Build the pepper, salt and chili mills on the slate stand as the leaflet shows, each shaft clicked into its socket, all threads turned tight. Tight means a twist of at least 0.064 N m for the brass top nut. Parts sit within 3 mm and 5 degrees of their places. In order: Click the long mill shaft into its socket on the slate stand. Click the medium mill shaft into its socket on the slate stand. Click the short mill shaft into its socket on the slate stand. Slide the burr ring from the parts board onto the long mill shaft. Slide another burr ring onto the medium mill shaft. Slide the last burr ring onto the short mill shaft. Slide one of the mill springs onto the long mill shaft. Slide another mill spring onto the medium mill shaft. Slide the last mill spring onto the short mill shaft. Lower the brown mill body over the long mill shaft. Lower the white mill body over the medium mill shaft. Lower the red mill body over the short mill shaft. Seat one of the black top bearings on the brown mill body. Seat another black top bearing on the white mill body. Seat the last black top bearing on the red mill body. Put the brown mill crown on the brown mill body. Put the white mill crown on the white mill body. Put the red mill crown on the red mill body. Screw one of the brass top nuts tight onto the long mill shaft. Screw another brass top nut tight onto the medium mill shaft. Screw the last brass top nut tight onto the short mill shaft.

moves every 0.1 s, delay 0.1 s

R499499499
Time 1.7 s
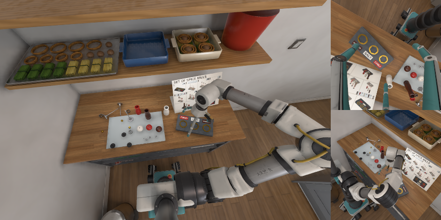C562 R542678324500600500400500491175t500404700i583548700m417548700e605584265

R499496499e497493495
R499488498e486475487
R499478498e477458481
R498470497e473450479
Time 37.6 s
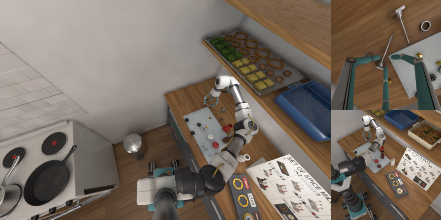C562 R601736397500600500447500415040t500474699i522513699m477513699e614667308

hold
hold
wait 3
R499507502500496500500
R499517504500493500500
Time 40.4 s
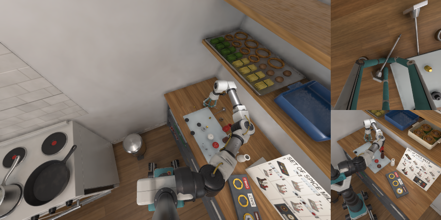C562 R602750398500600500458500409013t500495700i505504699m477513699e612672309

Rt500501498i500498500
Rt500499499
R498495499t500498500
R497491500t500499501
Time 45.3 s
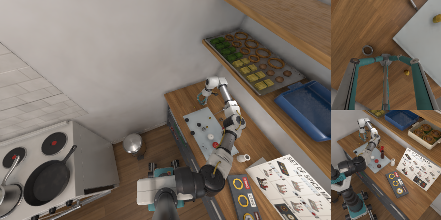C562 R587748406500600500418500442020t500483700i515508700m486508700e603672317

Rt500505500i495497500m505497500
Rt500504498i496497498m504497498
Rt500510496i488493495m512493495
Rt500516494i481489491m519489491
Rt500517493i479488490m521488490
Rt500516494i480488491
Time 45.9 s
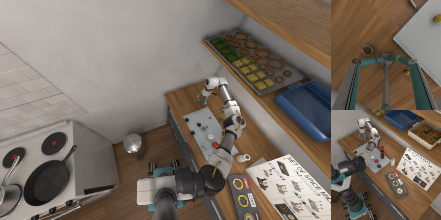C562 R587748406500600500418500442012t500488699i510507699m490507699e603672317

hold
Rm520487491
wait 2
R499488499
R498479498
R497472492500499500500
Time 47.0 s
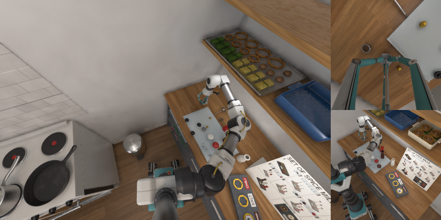C562 R586739401500600500420500440012t500488699i510507699m490506699e607669314

R486484438500492500500
R486486436499491500500
R486487435499491500500
R487489435499490501500
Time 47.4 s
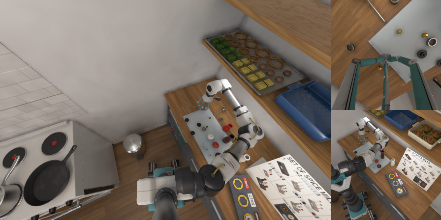C562 R581733380501600501427501432012t500488699i510507699m490506699e619668301

R487489435499490501500
R487490435499491501500
R486489436499492500500
R487490438499493500500
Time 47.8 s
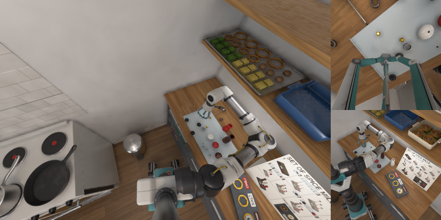C562 R576730358500600501435501424012t500488699i510507699m490506699e628666288

R488490442499494500500
R490492452499495500500
R492494464
R494496479
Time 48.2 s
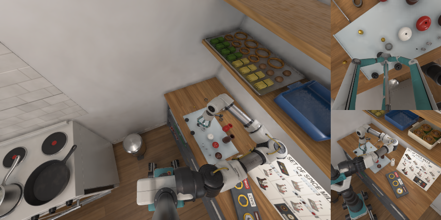C562 R573727340500600501440501420012t500488699i510507699m490506699e634662277

R497497490
hold
hold
hold
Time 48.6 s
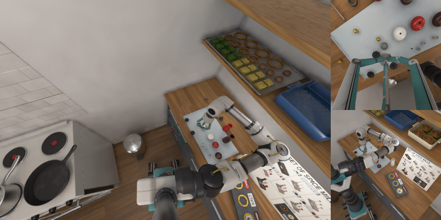C562 R572727336500600500440501420012t500488699i510507699m490506699e635661275

B500501498
B500502490
B500504478
B499507465
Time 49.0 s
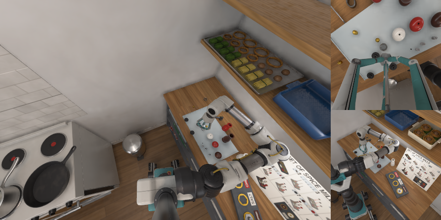C562 R572727336500600500440500420012t500488699i510507699m490506699e635661275

B498510454
B498512445
B499513436
Rt500514495i480487490 B499515429
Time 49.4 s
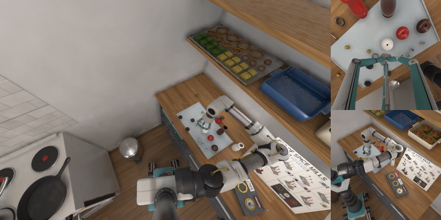C562 R571727336500600500440500420012t500488699i510507699m490506699e634661278

B498516423
B498516419
B498516417
B498517418
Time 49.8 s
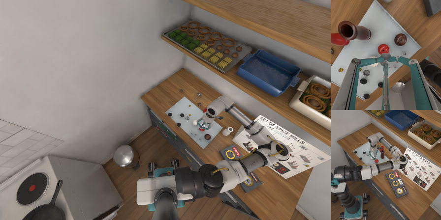C561 R572727336500600500440500420012t500488699i510506699m490506699e634661280

B498517420
B498516424
B498514430
B499513437
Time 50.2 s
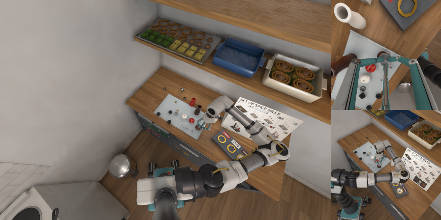C562 R572727336500600500440500420012t500488699i510506699m490506699e635661275

B499511446
B499509456
B499506467
B499504479
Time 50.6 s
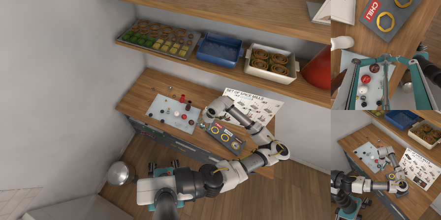C561 R572727337500600500440500420012t500488699i510506699m490506699e635661277

hold
hold
hold
hold
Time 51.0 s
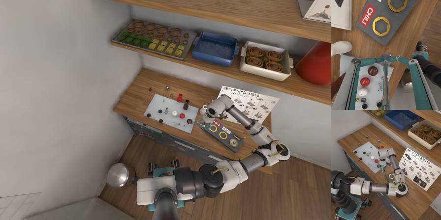C562 R572727337500600500440500420012t500488699i510506699m490506699e636661275

hold
R509499495500498500500
R520500492500495500500
R535502487500491500500
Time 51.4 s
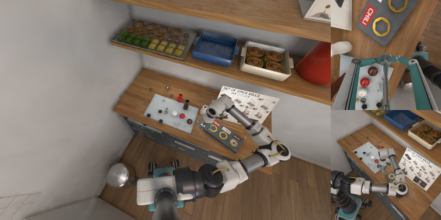C562 R574727336500600500441500419012t500488699i510506699m490506699e636661274

R544503484500487500500
R551503482500484500500
R554504481500481500500
R555503481500480500500i481487491m521487490
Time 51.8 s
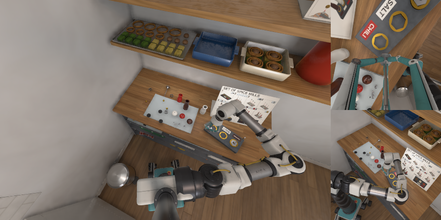C562 R589728331500600500454500411012t500487699i510506699m490506699e639655260

R554504481500480500500
R552503482500482499500
R548503483500485499500
R539502486500489499500e499488471
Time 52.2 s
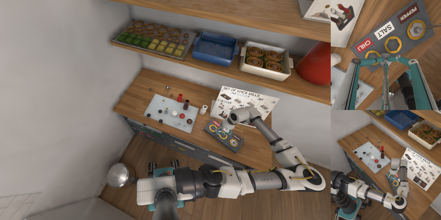C561 R607730325500600500475500403012t500487699i510506699m490506699e640646245

R528501489500493500500
R515502494500496500500
R506503497
R501503499
